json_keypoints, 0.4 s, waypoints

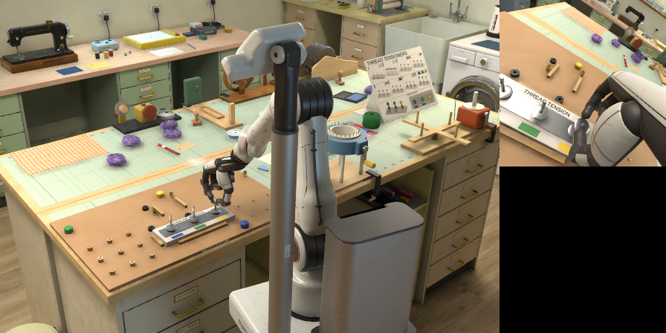R 583 64 75, -3 12 -99, 97 23 0, 12, tips 25 42 155, 25 88 156, 9 63 89, -14 61 80, -31 59 72. Base. Camera -973 645 1042, 81 -37 -45, -41 -91 0
{"arm": {"points": [586.4, 49.5, 194.5, 567.1, 60.1, 75.4, 598.7, 67.7, 75.4], "thumb": [24.7, 42.1, 154.9], "index": [24.8, 88.2, 156.5], "middle": [9.0, 63.5, 89.2], "ring": [-14.1, 60.5, 79.7], "little": [-30.9, 59.2, 72.4]}, "base": [0.0, 0.0, 0.000]}

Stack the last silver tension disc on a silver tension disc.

{"arm": {"points": [585.6, 49.5, 164.2, 572.7, 61.5, 45.1, 592.1, 66.1, 45.2], "thumb": [25.6, 52.1, 151.2], "index": [26.2, 78.6, 152.2], "middle": [9.0, 63.5, 89.1], "ring": [-14.3, 60.9, 79.2], "little": [-30.3, 59.2, 72.4]}, "base": [-0.1, 0.0, 0.000]}
